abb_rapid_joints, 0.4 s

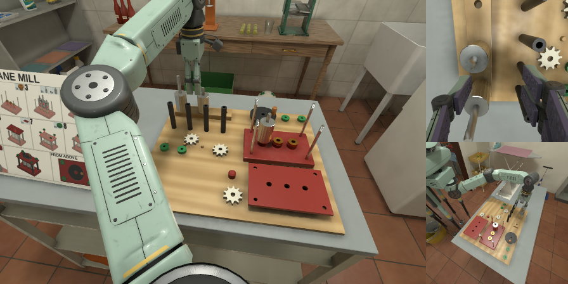R joints -26 109 83 59 76 106 71, 843 -59 162, -1 0 -100, -96 29 0, 60. Torso joints 581. Base. Head -10 45. Camera 236 -14 494, 70 -12 -70, -17 -99 0
MoveAbsJ [-25.9,109.5,83.4,58.8,75.8,105.5,71.0], vmax, fine, tool0;
g_MoveTo 59.8;
Set_torso [581.4];
Set_base [0.0,0.0,0.0];
Set_head [-9.6,44.7];

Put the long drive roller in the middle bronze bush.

MoveAbsJ [-20.5,107.5,87.2,40.5,80.6,104.8,85.5], vmax, fine, tool0;
Set_base [-0.1,0.2,0.0];
